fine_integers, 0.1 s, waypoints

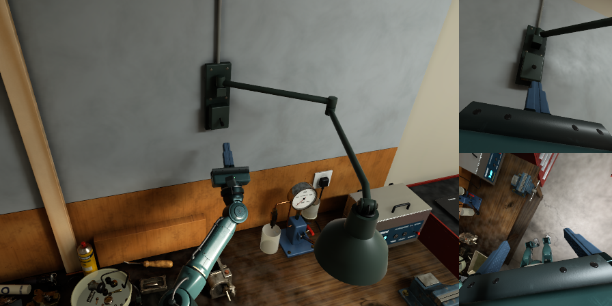R 377 -232 1436, 28 10 -95, -7 -99 -12, 110. L 574 614 1407, 65 49 59, 62 -78 -3, 0. Camera -263 216 2009, 75 35 -56, 45 -89 4
37706,-23188,143632,-29977,1374,-4240,11000,57388,61363,140672,-11498,-3614,-22270,0

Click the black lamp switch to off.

37739,-23178,143618,-29981,1372,-4234,11000,57988,62320,141922,-11579,-3623,-22311,0
